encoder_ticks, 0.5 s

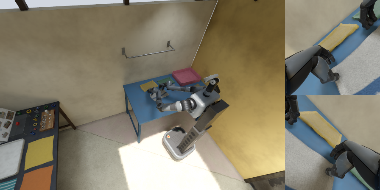R joints 45 9 -49 52 13 -50 48, 703 -25 33, 1 0 -100, 100 9 1, 41, tips 17 18 124, 26 75 124, 6 75 124, -15 75 121. L joints 37 34 -51 71 27 -45 42, 692 184 36, 2 0 -100, -99 11 -2, 40, tips 17 -18 123, 26 -75 125, 6 -75 124, -15 -75 121. Torso joints 739. Base. Camera -315 1000 1469, 55 -36 -75, -51 -86 5
2557,2150,1494,2640,2192,1483,2598,41,17,18,124,26,75,124,6,75,124,-15,75,121,2475,2432,1469,2854,2357,1534,2525,40,17,-18,123,26,-75,125,6,-75,124,-15,-75,121,739,0,0,2048

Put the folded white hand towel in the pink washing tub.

2554,2153,1494,2646,2178,1489,2607,40,17,19,124,26,75,124,6,76,124,-15,75,121,2471,2432,1471,2858,2341,1541,2533,41,17,-19,123,26,-75,125,6,-76,124,-15,-75,121,739,0,0,2048
